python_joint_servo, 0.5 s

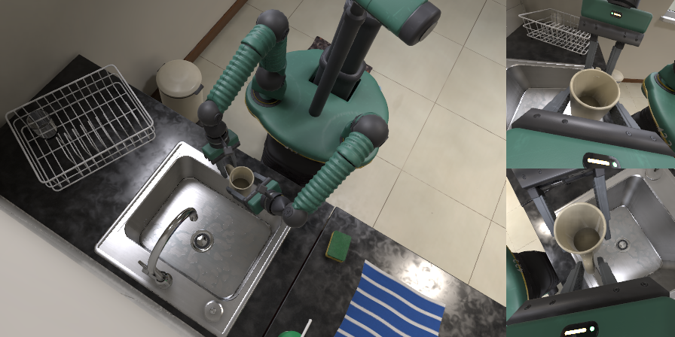R joints -9 5 -12 108 23 64 -85, 451 -129 161, 10 33 -94, 95 -30 0, 32. L joints 2 29 13 92 51 74 -116, 469 -74 167, -20 -80 -57, -97 25 0, 77. Torso joints 490. Base. Camera 887 125 1351, -37 -15 -92, -52 85 8
right.servo_j([-0.152, 0.089, -0.209, 1.885, 0.401, 1.109, -1.491])
right.gripper.move(0.032)
left.servo_j([0.032, 0.509, 0.229, 1.608, 0.896, 1.287, -2.029])
left.gripper.move(0.077)
torso.move(0.490)
base.move(0.000, 0.000, 0.000)

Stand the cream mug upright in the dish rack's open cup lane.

right.servo_j([-0.151, 0.089, -0.209, 1.885, 0.401, 1.111, -1.491])
right.gripper.move(0.000)
left.servo_j([0.033, 0.511, 0.228, 1.603, 0.893, 1.294, -2.026])
left.gripper.move(0.067)
